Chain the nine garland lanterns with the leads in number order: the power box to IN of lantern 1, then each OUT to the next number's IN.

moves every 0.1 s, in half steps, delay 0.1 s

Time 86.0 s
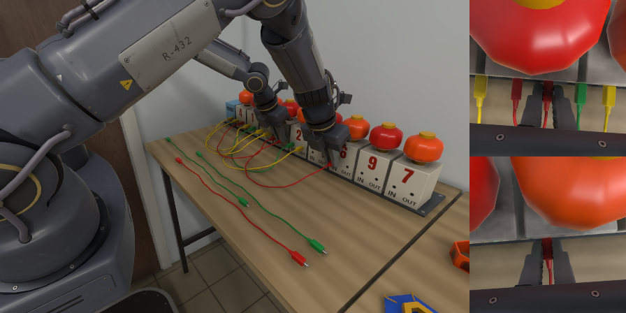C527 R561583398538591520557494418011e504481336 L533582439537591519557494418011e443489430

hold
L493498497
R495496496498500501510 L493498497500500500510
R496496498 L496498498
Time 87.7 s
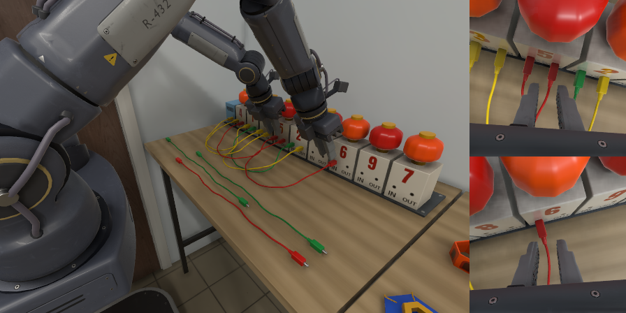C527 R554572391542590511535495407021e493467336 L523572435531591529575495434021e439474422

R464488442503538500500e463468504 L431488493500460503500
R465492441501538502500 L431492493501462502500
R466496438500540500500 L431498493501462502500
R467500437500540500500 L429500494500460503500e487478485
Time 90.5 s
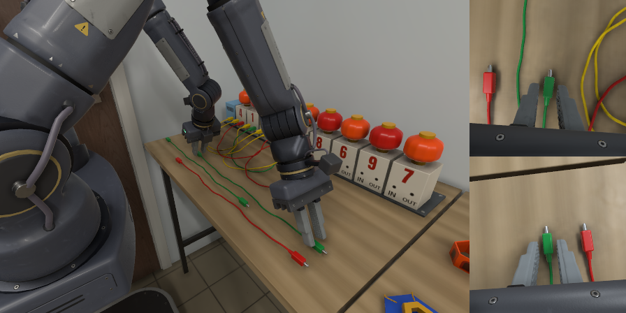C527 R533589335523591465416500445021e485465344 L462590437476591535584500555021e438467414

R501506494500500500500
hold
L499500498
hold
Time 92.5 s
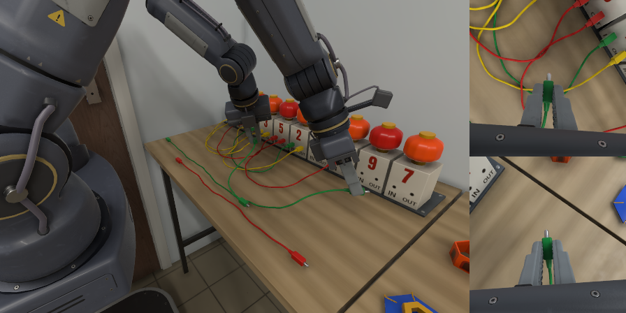C527 R556569348543589485481493402011e487458328 L515569408523592532597482483011e441467404

R548500532497462500500 L601500455499536488500
R548500532497462500500 L602500454497538490500
R548502532497460500500 L604502453497538490500
R546510531497460500500 L601510452496538488500
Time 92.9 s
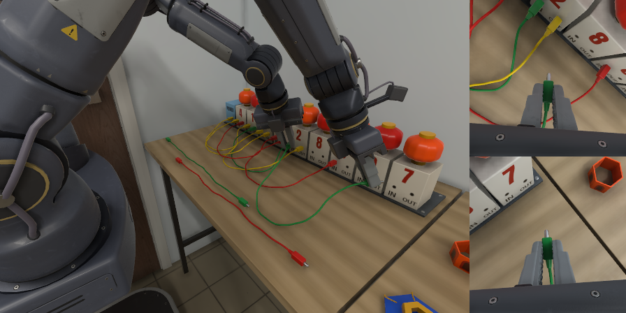C527 R566569354545589494505491401011e492461325 L534569400535591524589476461011e447474404

R543518529496460501500 L596522451498538487500
R539532527496462501500 L587534457498538487500
R535540524497462500500 L578542461496538488500
R528542519497460500500 L559544473497538490500
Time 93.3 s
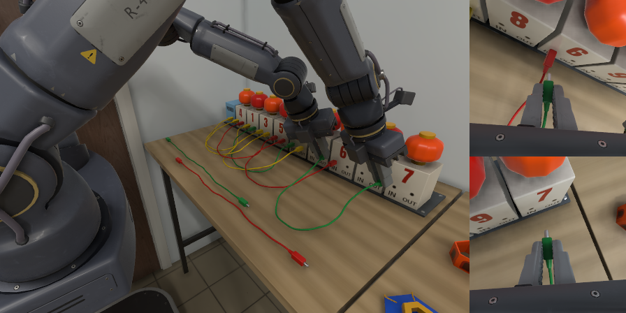C527 R575575360544589504533488406011e501469322 L554575390547588511573469439011e456489402

R519536513497462500500 L540540484497536490500
R511526509497470500500 L523528494499528491500
R505516507497480500500 L508516501498518494500
R500504503500490500500 L501504502499510496500
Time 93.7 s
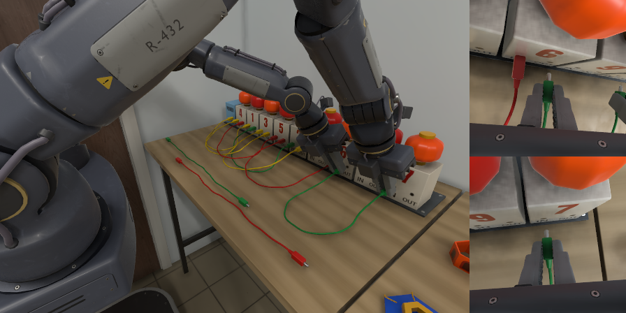C527 R579582363542590513555486418011e508478317 L562582387553585498555463425011e459504405

R497500500500496500500
L497498500
hold
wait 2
R497498502
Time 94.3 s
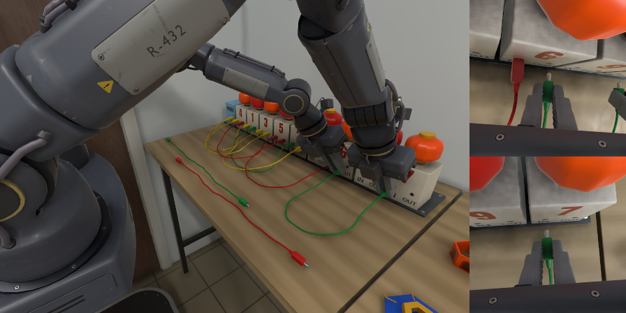C527 R579582363542590514557486419011e509478316 L562583387554584497553463424011e459505406

R495498503 L496498501
hold
hold
hold
R505498504502500499500 L503498505
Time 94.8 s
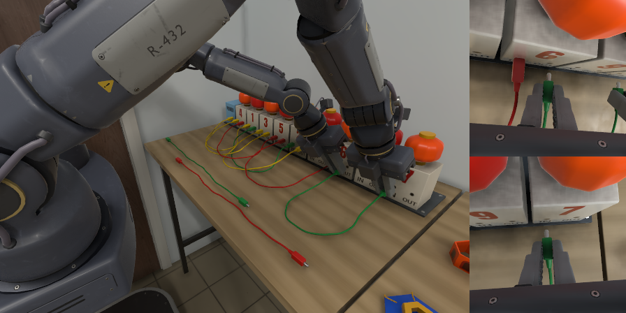C527 R579583363542590514557486419011e509478317 L562583387554584497553463424011e459504406

R513496508 L508498511500500497500
R516496508 L511498512
R513496508 L510496510
R510498510 L511496512
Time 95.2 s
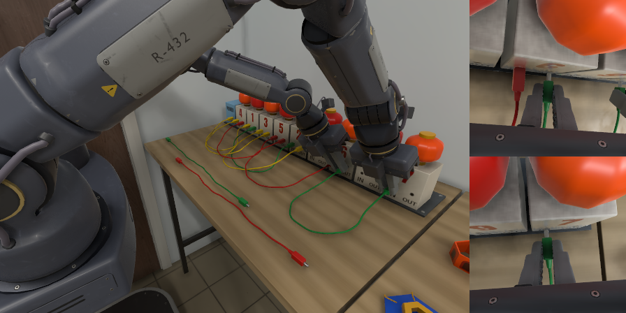C527 R582582365542590514557486419011e510480317 L565583389555584497553463424011e460507406

R514496512 L513496515
R519494516 L517496520
R523494518 L518494522
L518496522
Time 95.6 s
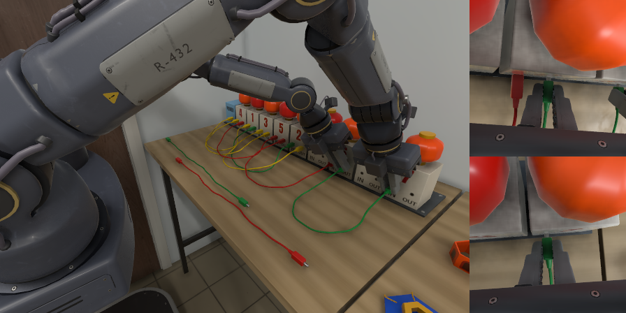C527 R583583366540591513557486419011e511484318 L566583390553584496553463423011e461511405

L513496518
R513492511
hold
R510494510503498493500e502502496 L509496516
R502494503 L502496506
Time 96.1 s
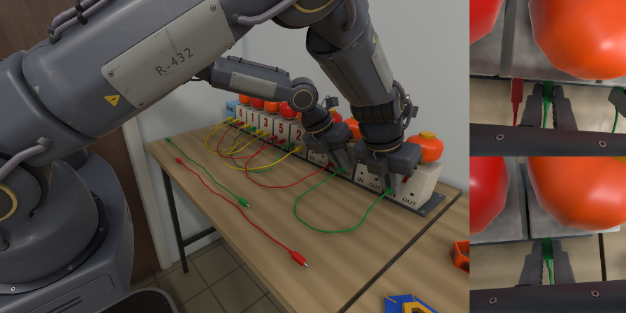C527 R584583366541591513556486419011e511484318 L566583391553584495553463424011e461512405

R493496497 L493498497
R492496496 L490498497
hold
hold
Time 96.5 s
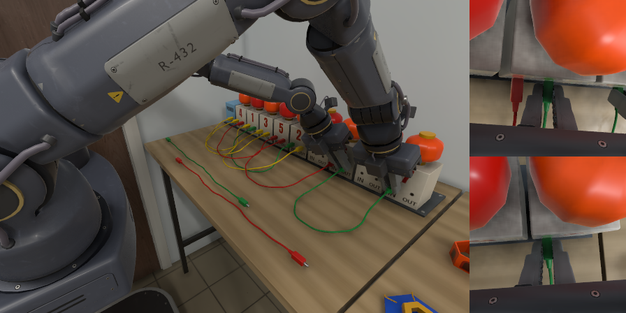C527 R584583366543589514557486419011e511482317 L566583391555583497553462424011e460509406

R496496501500500500510 L493498500501500502510
L496498501
R497494500
L496496501
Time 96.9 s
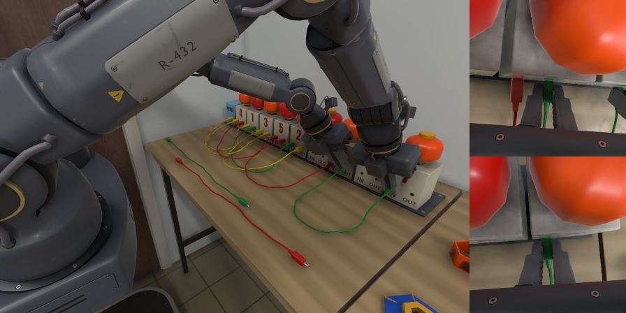C527 R584583366543589514557486419016e511482317 L566583391555584497553463424020e460509405

hold
R497498500 L496496501
R494492499 L490488497
R490484497500502500500 L482476496500498500500e492478513
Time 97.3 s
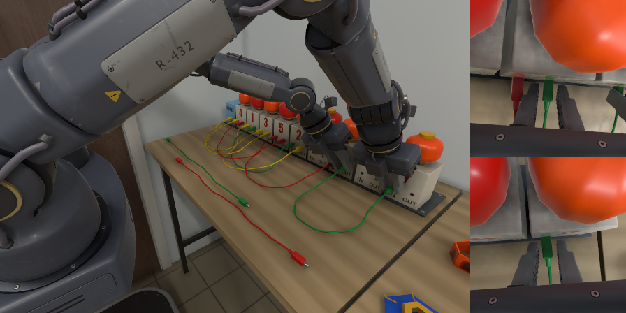C527 R583582366543589514557486419021e511482317 L566583390554584497553463424021e460509405

R483470493502508499500 L464460494500490503500
R473462490502516499500 L444452501501482504500
R460458489503524500500 L421454517501476504500
R448462493503530500500 L404468537500472507500
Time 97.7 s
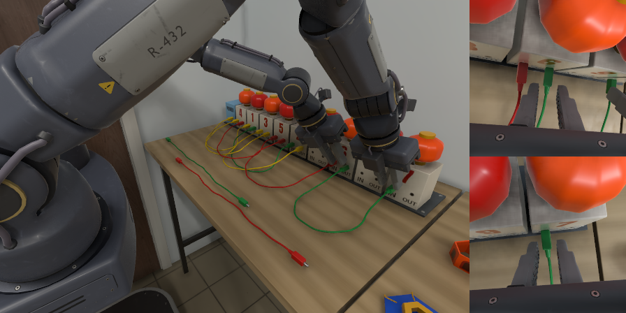C527 R581577364544589513552486416021e507477316 L560576390553585501558464427021e457498408

R440470499503530500500 L395482553501470509500
R435478505502530499500 L395488556501470509500
R432486504503532500500 L395492556501468509500
R430490508503532500500 L396494557500468510500e457444509
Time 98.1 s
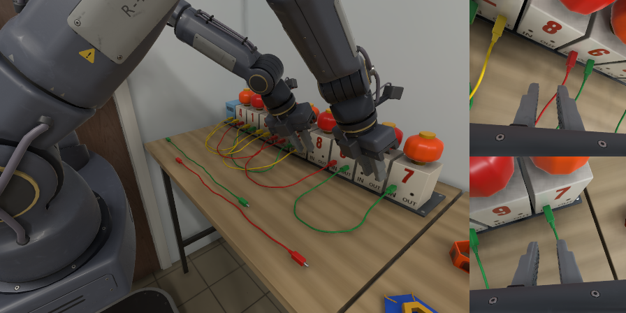C527 R569571364546589505533488406021e498466322 L540571399548587512573467440021e447478409

R431494507503530500500 L399498558500470510500e459454512
R429496511502530499500 L397498562503470510500e458456510
R433496509502530499500 L400500559501470509500
R431498510503532500500 L398502560501468509500
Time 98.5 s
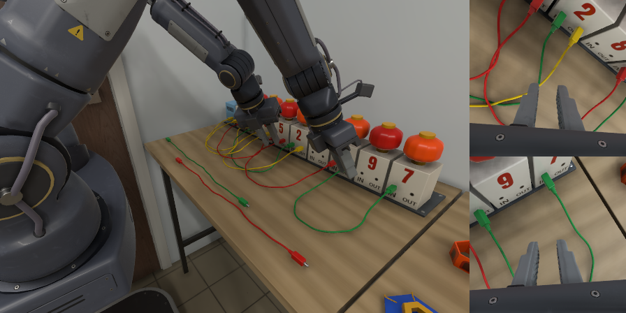C527 R554570366546589496509491401021e486459333 L516570412537590523588474461021e436464411

R431500510503532500500 L401502561501468509500
R431502510503532500500 L400502559503470510500
R431504510503530500500 L399504562503470510500
R434504510503530500500 L401506561501470509500
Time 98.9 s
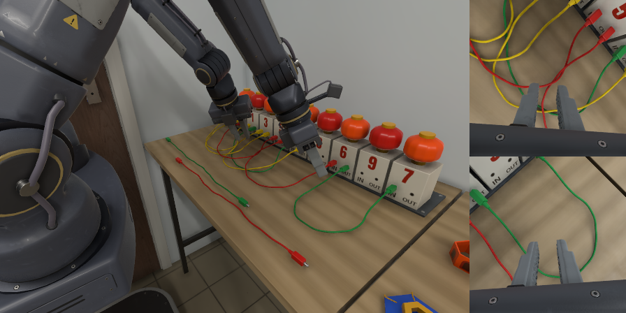C527 R540570368544589487486493401021e478457340 L495571425526592531596480481021e428457412

R432506512504530499500 L401506561501468509500e468484520
R432506512503530500500 L403506560501470509500
R431508510503532500500 L400508564501470509500
R434510510503530500500 L402510563501470509500
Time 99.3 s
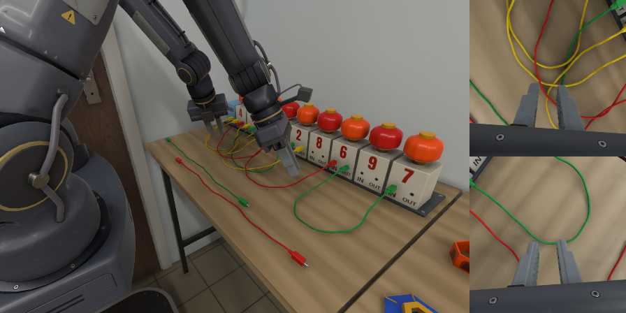C527 R526572370541589480465495406021e471457346 L475573438513593536599485502021e421454415

R434512508503530500500 L404510561501470509500
R433512509503530500500 L401512561501468509500
R434512510503530500500e477508523 L404514561501468509500
R435516509503530500500e480510524 L404514561501470509500
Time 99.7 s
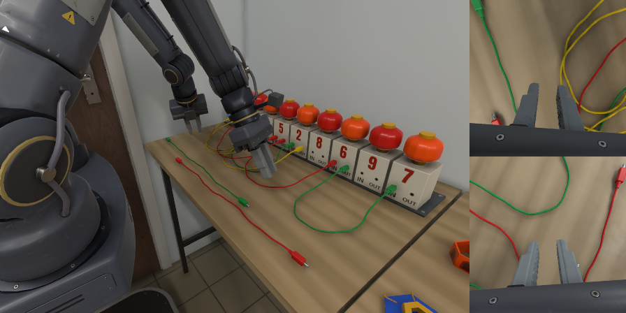C527 R514574372536590474448497415021e466457350 L457575449501593538597490521021e417453418

R439520507504530499500e481512526 L407518562501470509500
R441524503504530499500 L411520558501470509500
R452526502503532500500 L424522552501470509500
R467526499503530500500 L442522539503472508500e507522527
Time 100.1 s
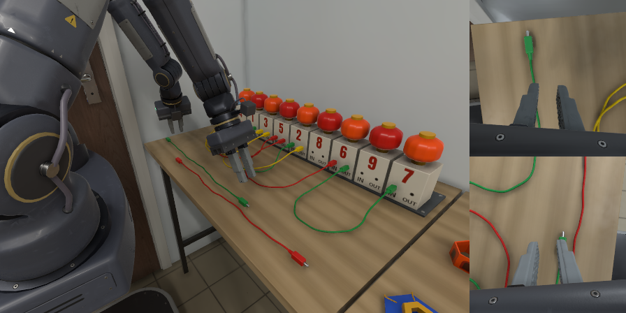C527 R500579374530590469429499430021e461460356 L436579464485592536589497544021e415455425

R482522496503524500500 L461520525503476508500
R494514495503516500500 L482514513502484506500
R499506496 L493506505
R500502497500502500500
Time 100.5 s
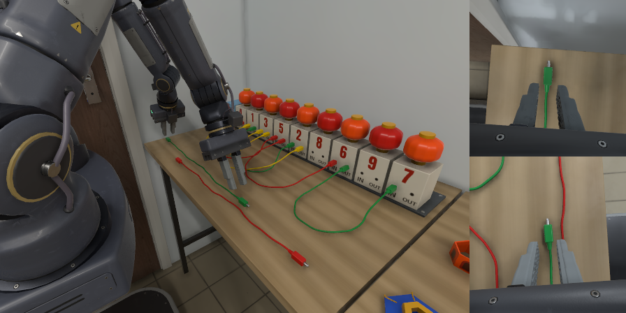C527 R496583374525591466419500441021e461462359 L429583469476591535582500557021e416459428

L499498498
hold
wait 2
R499500496 L502498496
R501500494 L502498496500498500500
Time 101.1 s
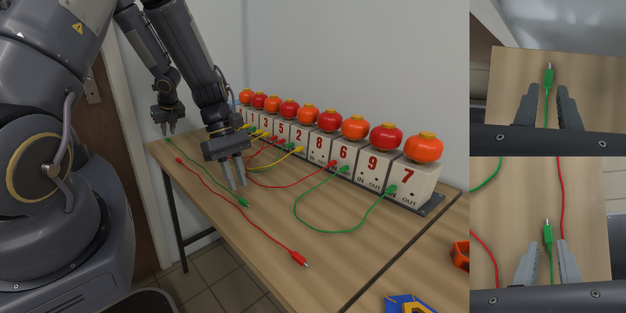C527 R497583373524591466418500442021e461463359 L429584469476591535582500557021e417459428

hold
hold
hold
R505514489 L493516507502498499500
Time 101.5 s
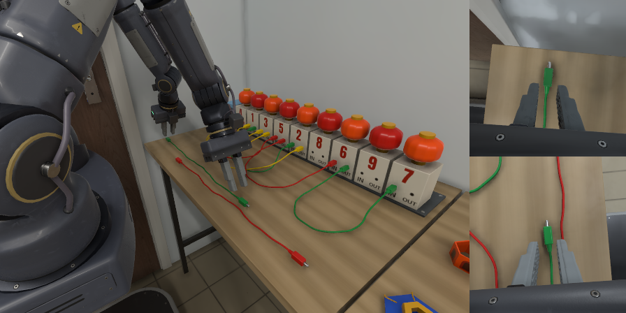C527 R497583373524591466418500442021e461463359 L429583469475591534581500558021e417459428

R509530481 L486532515502496499500
R510534480 L484538516500496500500
R506526488500500500479 L489528513500498500479
R503514493 L495514506
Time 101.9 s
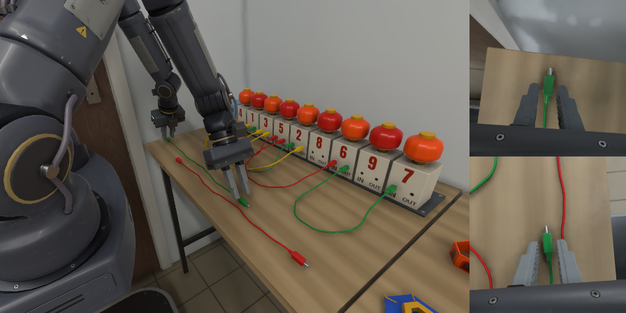C527 R498588370524591465418500442021e462465361 L427589471475591534580500560021e420463431

R502506496 L497506500
L499500498
hold
hold
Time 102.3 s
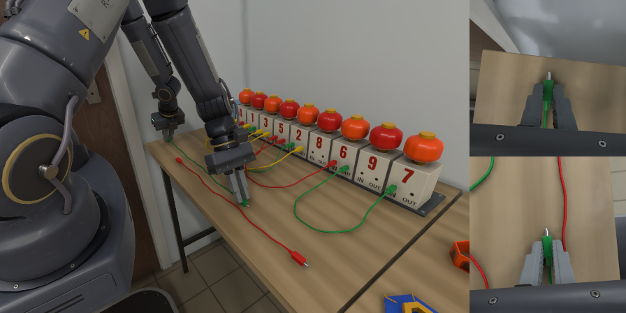C527 R499590370524591465418500442011e463467362 L427591472475591534580500560011e422465431

R500498497 L499496498
R500478497 L498476497
R501452494500498500500 L503450493500502500500
R506428488500490500500 L513426481500510497500
R514422482496480501500 L527416466499520496500
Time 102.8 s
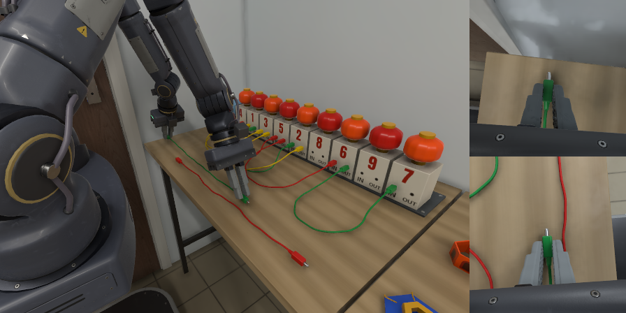C527 R499585370525591466419500442011e462463359 L427586472475591534580500560011e418461430

R531426478494472502500 L547422449499528496500
R544444476493470500500 L566442441499532496500
R558464478493468500500 L586462441498534494500e491484477
R567480484493468500500 L595478444498534494500e510496486
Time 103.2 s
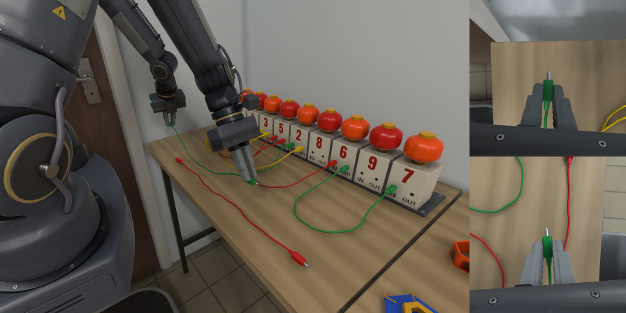C527 R506570365531590468432497427011e463454346 L438570462486592538591497541011e408450421

R572492488496468501500 L600490448500534493500e526506489
R575496488496468501500 L603496448500534493500
R573498489494468499500 L600498451500532493500
R572498490493468500500e540510484 L600500451498532494500
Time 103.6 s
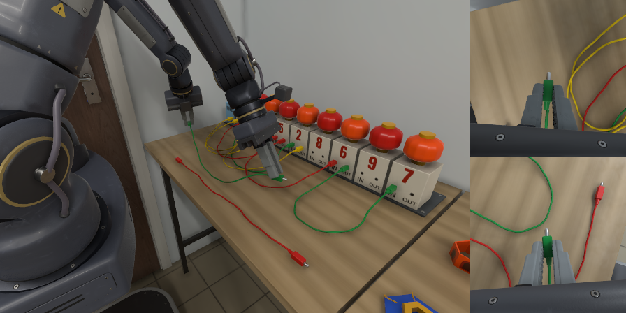C527 R520569363536589471449493414011e468454344 L457569452498592539598493521011e412451419

R573500489493466500500 L603498448497534492500
R573500489496466501500 L602498450499534491500
R572498490496468501500 L600498451500534493500
R573498489496468501500 L602498450500534493500
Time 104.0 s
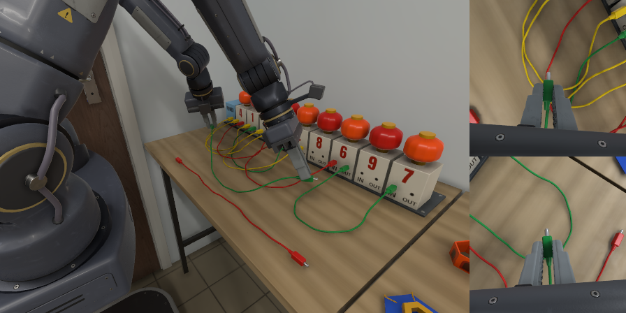C527 R535569361542588476470488405011e476456340 L478569442511592537599489498011e420455417

R572498490493468500500 L600498451498532494500
R573498489493466500500 L600498451499534491500
R572498490493466500500 L602498450499534491500
R573498489496468501500 L602498450500534493500e540542508
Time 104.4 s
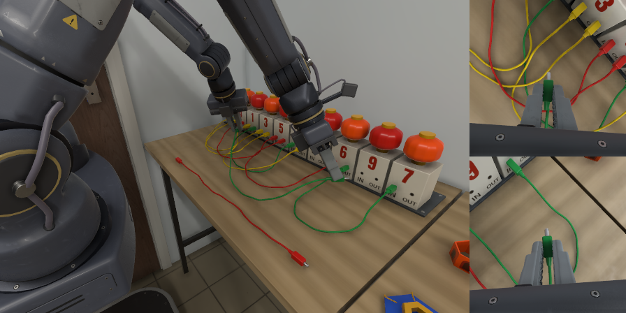C527 R553569359546587483497483402011e486460334 L502569431526592531594483471011e431462415

R572500490496468501500 L598500452500534493500e541546510
R572502490494468499500 L598504452500534493500
R568510488494468499500 L597510450498534494500
R566518490494468502500 L594520450498534494500
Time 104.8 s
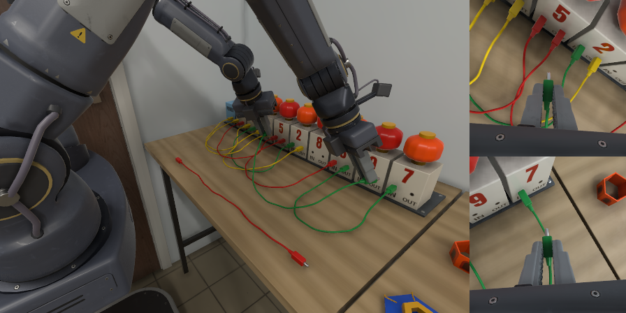C527 R566569357549587490517480404011e493463329 L521569422535591524585480452011e438469416

R563532489494466502500 L588534454499534491500
R556540492494466499500 L577544460499532491500
R541540495494468499500 L557544474499532491500
R529534499494470499500 L540538484499532491500
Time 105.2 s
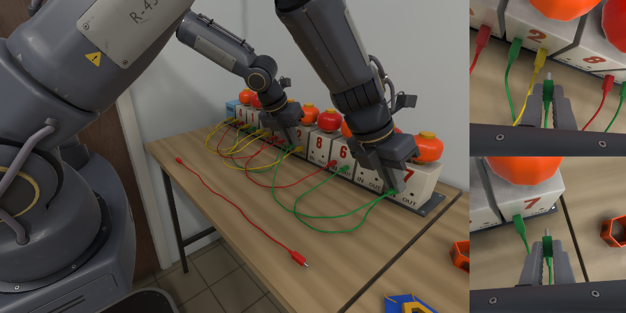C527 R581577355549587499541475412011e504474322 L541577412544589512569475431011e449486417

R516524501496476501500 L521526495498526494500
R507514503497482500500 L509516499499518496500
hold
R498500501
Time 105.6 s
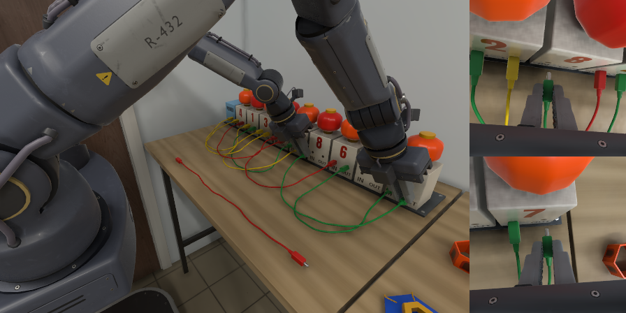C527 R584582355549587504555473421011e508478320 L546582410549587504555473421011e450492421

R498496501500500500500 L497498502500500500500
hold
R497498500
hold
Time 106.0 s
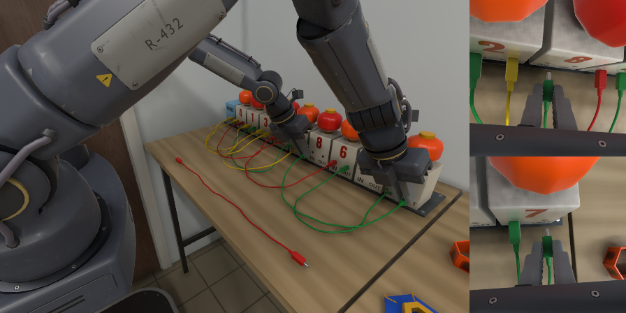C527 R584582355549587504555473421011e508478319 L546582411549587504555473421011e450492421

hold
R497496502 L496498501
R495496503 L494498499
hold
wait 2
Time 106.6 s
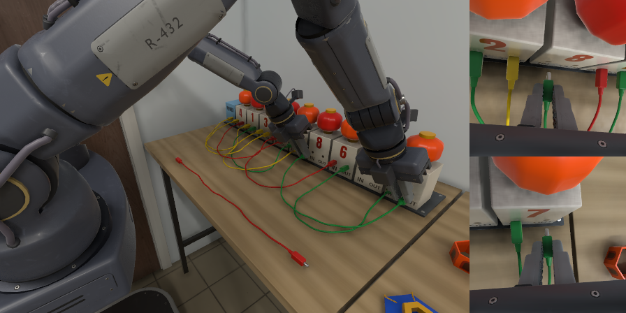C527 R584582356549587504555473421011e507478320 L545582410549587504555473421011e450492421

R505498504 L504500509
R512498506 L510500515502500499500
R514498510 L512500516
R511498509 L510498510500500497500
R511496512 L510496510
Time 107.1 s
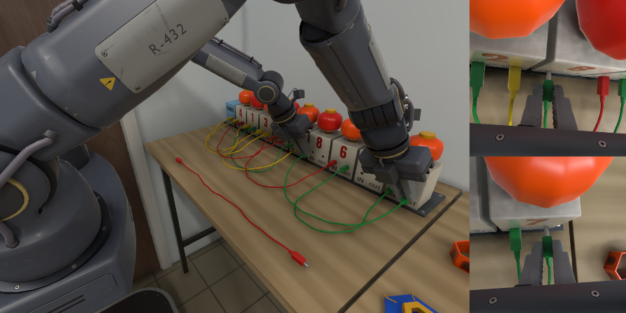C527 R586582357549587504555473421011e509479320 L548583413549587505555473421011e450494421

R516496516 L515496514
R521496519 L520496518
R522496517 L521496522
R518496514502498496500
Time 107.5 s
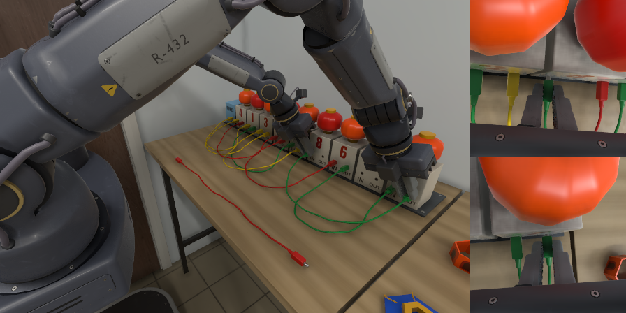C527 R588581358548588503555473421011e510482320 L549583413549587503554473421011e451497422

hold
L512496516
hold
R514496512 L510496515
R503498505 L502498506
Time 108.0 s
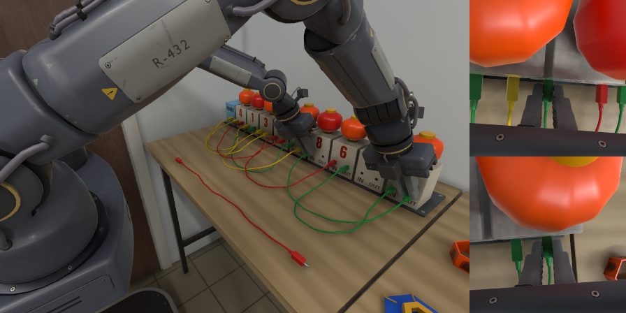C527 R588582358547588502555473421011e510483321 L550583414549587503554472421011e451498422

R495498496 L493498497
R492498496 L490498497
R492498496
L492498499
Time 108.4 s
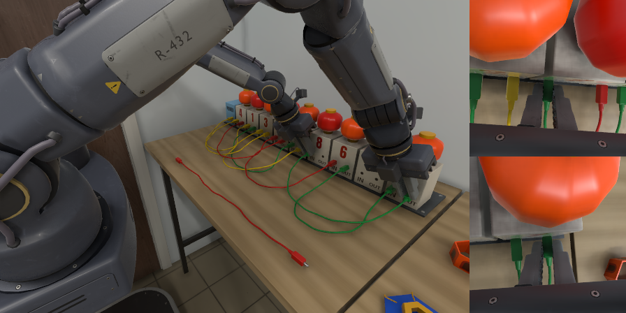C527 R588582358549587504555473421011e509481321 L550583414551586504554472421011e451495422

hold
R494498499500500500510 L492498499501498502510
L493498500
R497498500 L496498501
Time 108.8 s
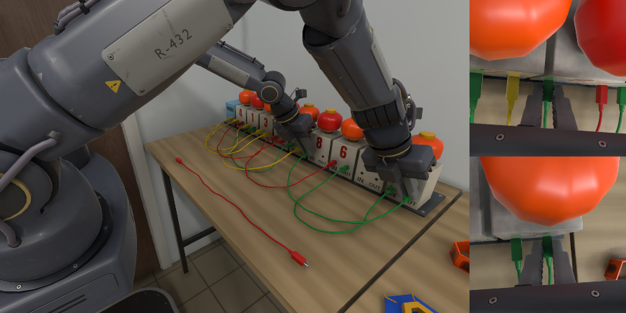C527 R588582358550587505555473421011e509480321 L550583414550586505555472421011e451495421

hold
L497496500500500500500
L497496500e500508507
R496496501 L497496500
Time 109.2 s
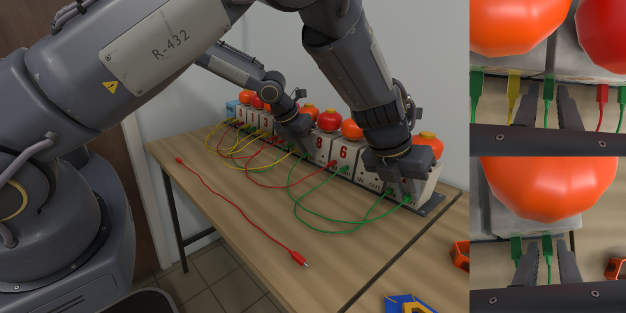C527 R588582358549587505555473421021e509481320 L549582414550586505555473421021e451495421

R492490499 L492490499
R488482497500502500500 L485480493500498500500
R481468491502512499500 L473462490501490502500
R472460488504522499500 L456452487501478504500
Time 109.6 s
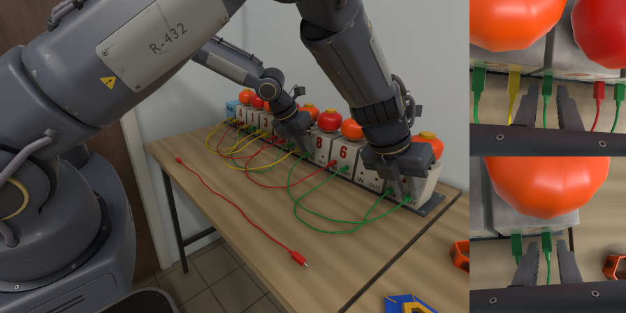C527 R587579358549587504554473420021e508479320 L548580413550586506556473422021e450493422

R458456483504530499500e467458506 L434454490499468506500
R446462480507534500500e463454510 L416466496500464507500
R435470478507538500500e458454517 L404476503501460509500
R431478476507538500500 L400484505501458509500
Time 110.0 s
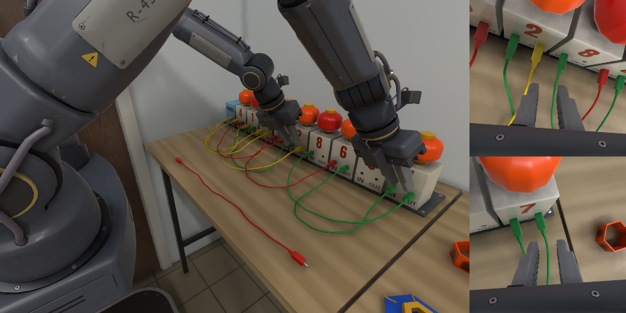C527 R576571353550587496532477408021e499467322 L531571412542589518576476439021e443474414

R429488477506538498500 L400494508501460509500
R429494477506538498500 L401496509500460507500
R428498478507540500500 L400498512500458507500
R428498475507540500500 L400500512500458510500
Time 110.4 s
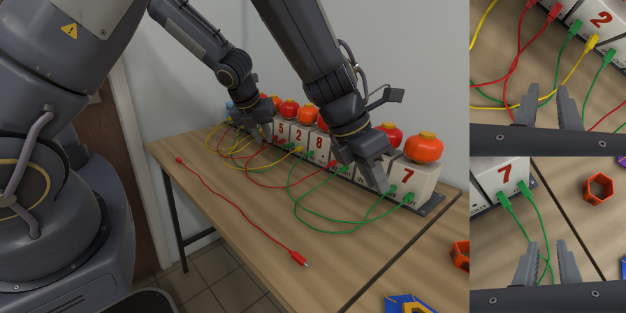C527 R562570348548587487506482402021e490460327 L511570414531590529591481464021e437463406

R429502477507538500500 L402504511500460510500e477474489
R429504477507538500500 L402506511501460509500e479478491
R428506475507538500500 L402508514501460509500
R428508475507538500500 L402508514501460509500
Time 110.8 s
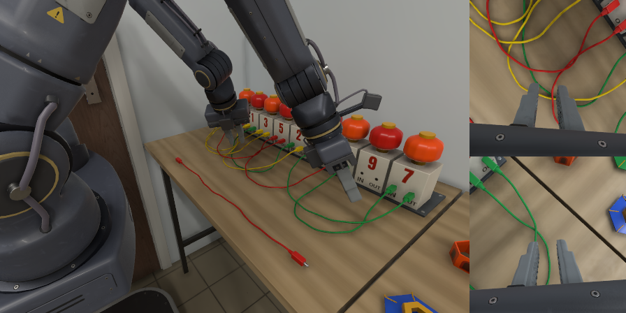C527 R549570344544587480482487403021e484457330 L494571416517592536598486488021e433459404

R431512476507538500500 L404510514500460507500
R431514476506538498500 L403514515500460507500
R433516474506538498500e480496517 L406516516501460509500
R433518474507538500500 L406518516501460509500
